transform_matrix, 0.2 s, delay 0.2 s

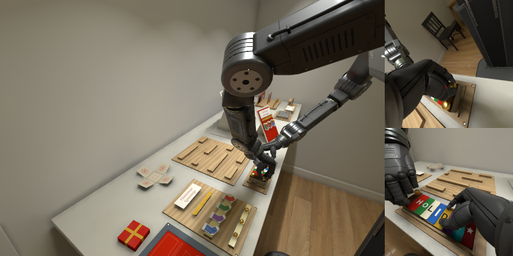R 321 -119 835, -9 64 -76, 99 16 2, 15, tips 14 20 105, 12 59 105, 5 36 62, -8 34 55, -17 33 50. L 296 -7 848, -3 -3 -100, 66 75 -4, 7, tips 14 -27 104, 20 -47 105, 5 -46 105, -8 -34 48, -18 -34 43. Base. Camera 236 597 1296, 49 -76 -42, -84 -55 2
right matrix: -0.137 0.987 -0.085 0.321 0.753 0.160 0.639 -0.119 0.644 0.024 -0.765 0.835; gripper: 0.015; thumb: 0.014 0.020 0.105; index: 0.012 0.059 0.105; middle: 0.005 0.036 0.062; ring: -0.008 0.034 0.055; little: -0.017 0.033 0.050
left matrix: -0.748 0.663 -0.025 0.296 0.663 0.747 -0.033 -0.007 -0.003 -0.042 -0.999 0.848; gripper: 0.007; thumb: 0.014 -0.027 0.104; index: 0.020 -0.047 0.105; middle: 0.005 -0.046 0.105; ring: -0.008 -0.034 0.048; little: -0.018 -0.034 0.043
base: 0.000 0.000 0.000

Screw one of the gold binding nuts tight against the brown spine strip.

right matrix: -0.140 0.987 -0.081 0.319 0.757 0.160 0.634 -0.119 0.638 0.028 -0.769 0.830; gripper: 0.021; thumb: 0.002 0.013 0.104; middle: 0.005 0.036 0.063; ring: -0.008 0.034 0.056
left matrix: -0.878 0.479 -0.020 0.297 0.479 0.877 -0.027 -0.007 0.005 -0.034 -0.999 0.848; gripper: 0.010; thumb: 0.014 -0.024 0.104; index: 0.020 -0.048 0.105; middle: 0.005 -0.047 0.104; little: -0.018 -0.034 0.044
